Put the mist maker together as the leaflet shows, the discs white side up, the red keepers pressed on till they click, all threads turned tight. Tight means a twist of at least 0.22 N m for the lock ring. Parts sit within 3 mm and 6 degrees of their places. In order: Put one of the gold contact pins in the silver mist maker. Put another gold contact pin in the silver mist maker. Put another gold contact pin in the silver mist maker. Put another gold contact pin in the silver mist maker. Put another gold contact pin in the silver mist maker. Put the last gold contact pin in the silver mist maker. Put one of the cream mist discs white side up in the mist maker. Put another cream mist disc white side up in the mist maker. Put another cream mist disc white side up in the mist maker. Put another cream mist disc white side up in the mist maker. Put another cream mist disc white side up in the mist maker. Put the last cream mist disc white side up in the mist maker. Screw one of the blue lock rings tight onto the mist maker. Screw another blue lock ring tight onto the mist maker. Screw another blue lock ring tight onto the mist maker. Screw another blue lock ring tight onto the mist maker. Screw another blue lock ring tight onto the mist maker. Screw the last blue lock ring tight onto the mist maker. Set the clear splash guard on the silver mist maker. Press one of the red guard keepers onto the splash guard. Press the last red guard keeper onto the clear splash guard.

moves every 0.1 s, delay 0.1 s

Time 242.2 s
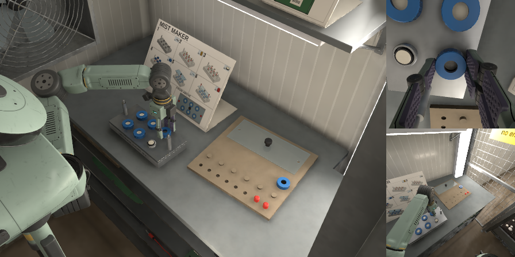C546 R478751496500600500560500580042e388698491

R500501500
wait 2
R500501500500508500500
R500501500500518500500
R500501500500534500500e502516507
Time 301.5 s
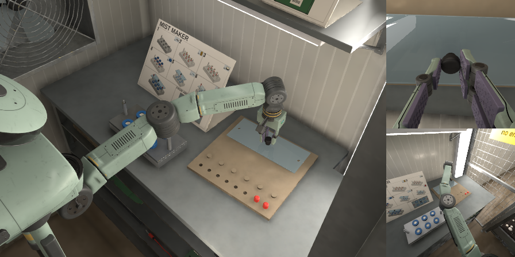C546 R573753489508599511421500561026e480710467

R485458492
R478460489
R469464487500501500500
R461467487
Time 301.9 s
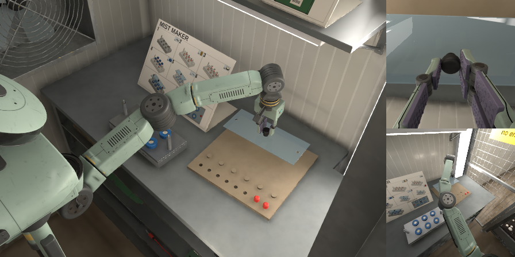C546 R567738486509599511421500561026e475702468

R453472490
R447475492499501501500
R445480496499502501500
R443484499499502501500
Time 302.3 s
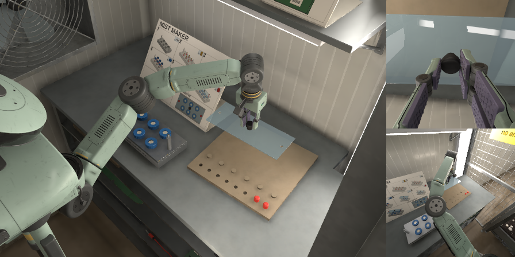C546 R549726481509599512422500562026e458694479

R442488503499502501500
R441490506499502501500
R441492509499502501500
R442494512500502501500
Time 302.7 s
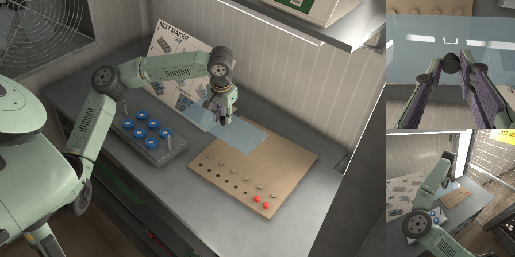C546 R526721482510599511424500565026e436690488

R442496514500502501500
R442497515499502501500
R443498516499502501500
R444499518
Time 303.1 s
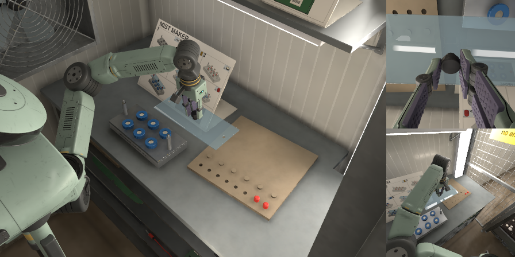C546 R502719487510599511426500567026e413691492

R443500519500502501500
R443500521e446511495
R444502521499501500500e443503486
R447506521e446504484
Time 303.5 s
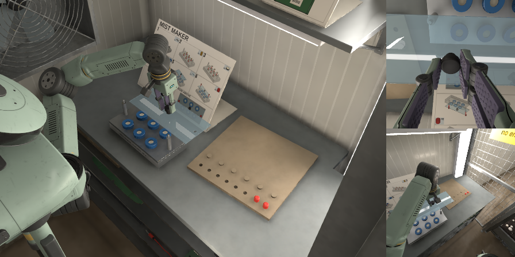C546 R480719494510599511428500569026e392696492

R456513518e457512488
R468519514e467510489
R482521508e477502489
R492517503e487498492
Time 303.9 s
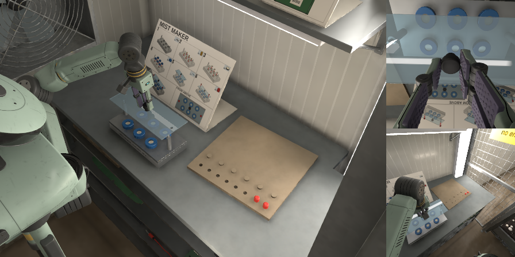C546 R461724501510599510428500569026e373700486

R498511500
hold
hold
R500499500
